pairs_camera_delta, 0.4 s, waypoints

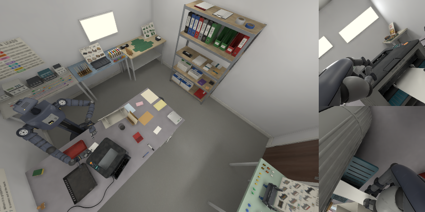R -918 601 1436, 61 -65 45, -15 46 88, 6, tips 15 34 125, 21 53 126, 3 57 127, -14 56 123, -30 58 111. L -861 395 1421, 28 83 48, -48 -31 82, 0, tips 32 -78 94, 29 -110 121, 5 -40 64, -10 -37 59, -22 -37 55. Base. Camera 1700, 6 -50 -86

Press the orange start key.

R: position x=+0 y=+0 z=+0 grip=+47 thumb thumb_x=+0 thumb_y=-21 thumb_z=-1 index index_x=+0 index_y=+28 index_z=-1 middle middle_x=+1 middle_y=+23 middle_z=-2 ring ring_x=+2 ring_y=+25 ring_z=-1 little little_x=+2 little_y=+25 little_z=-2 | L: position x=+0 y=+0 z=+0 thumb thumb_x=+1 thumb_y=+0 thumb_z=+0 index index_x=+1 index_y=+0 index_z=+0 middle middle_x=+0 middle_y=+0 middle_z=+0 ring ring_x=+0 ring_y=+0 ring_z=+0 little little_x=+0 little_y=+0 little_z=+0 | base forward=+0 left=+0 turn_left=+0.0
